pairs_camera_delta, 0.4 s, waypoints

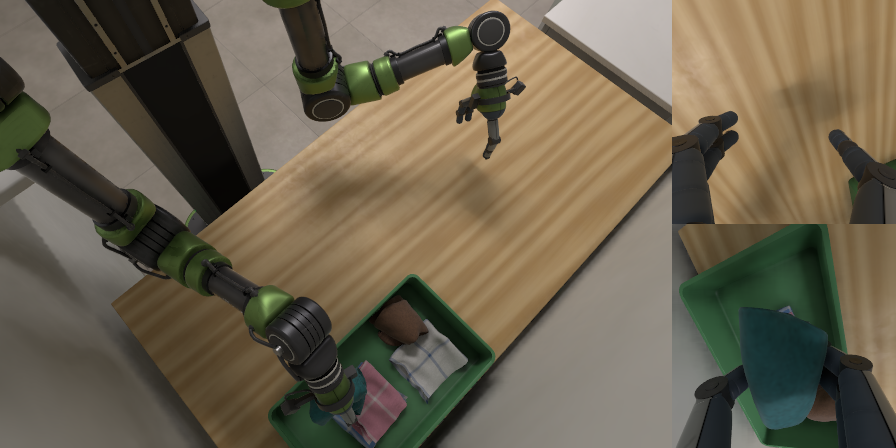R 5 319 760, 11 50 86, -50 -72 48, 23, tips 0 -20 146, 12 21 147, -12 20 147. L 330 -211 968, 5 48 87, 30 83 -47, 100, tips 0 59 145, 12 -58 146, -12 -58 146. Base. Camera 1750, 1 -33 -94

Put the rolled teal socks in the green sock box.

R: position x=-11 y=+91 z=-5 rotation rx=-0.2 ry=-0.7 rz=-2.5 grip=-4 thumb thumb_x=+0 thumb_y=+2 thumb_z=-1 index index_x=+0 index_y=-2 index_z=+0 middle middle_x=+0 middle_y=-2 middle_z=-1 | L: position x=+0 y=+0 z=+0 grip=+1 thumb thumb_x=+0 thumb_y=+0 thumb_z=+0 index index_x=+0 index_y=+0 index_z=+0 middle middle_x=+0 middle_y=+0 middle_z=+0 | base forward=+0 left=+0 turn_left=+0.0
